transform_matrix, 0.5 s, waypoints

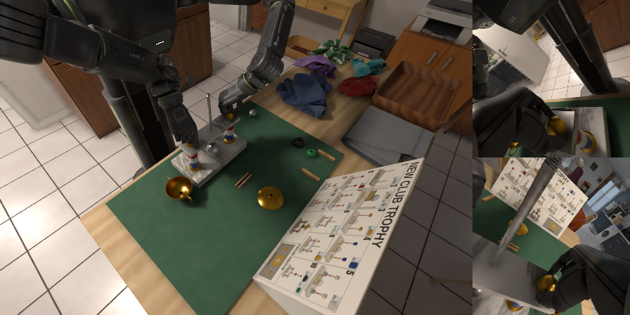R 404 -82 175, 0 1 -100, 97 -25 0, 15, tips 15 21 104, 14 58 105, 6 38 53, -9 36 47, -18 35 43. L 402 86 176, 0 0 -100, 75 66 0, 15, tips 12 -20 104, 14 -58 105, 5 -38 52, -8 -36 47, -18 -35 43. Base. Camera 777 -321 657, -39 47 -79, 74 67 3
right matrix: 0.249 0.968 0.000 0.404 0.968 -0.249 0.006 -0.082 0.006 -0.001 -1.000 0.175; gripper: 0.015; thumb: 0.015 0.021 0.104; index: 0.014 0.058 0.105; middle: 0.006 0.038 0.053; ring: -0.009 0.036 0.047; little: -0.018 0.035 0.043
left matrix: -0.660 0.751 0.000 0.402 0.751 0.660 0.001 0.086 0.000 0.001 -1.000 0.176; gripper: 0.015; thumb: 0.012 -0.020 0.104; index: 0.014 -0.058 0.105; middle: 0.005 -0.038 0.052; ring: -0.008 -0.036 0.047; little: -0.018 -0.035 0.043
base: 0.000 0.000 0.000

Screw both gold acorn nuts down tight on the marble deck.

right matrix: -0.690 0.724 -0.001 0.403 0.724 0.690 0.002 -0.084 0.002 0.001 -1.000 0.175; gripper: 0.021; thumb: 0.013 0.016 0.104; index: 0.013 0.062 0.105; middle: 0.006 0.037 0.057; ring: -0.009 0.034 0.050; little: -0.018 0.034 0.046
left matrix: -0.987 -0.161 0.003 0.402 -0.161 0.987 0.004 0.087 -0.003 0.003 -1.000 0.177; gripper: 0.023; thumb: 0.012 -0.015 0.104; index: 0.013 -0.065 0.106; middle: 0.005 -0.037 0.057; ring: -0.008 -0.034 0.052; little: -0.018 -0.034 0.048
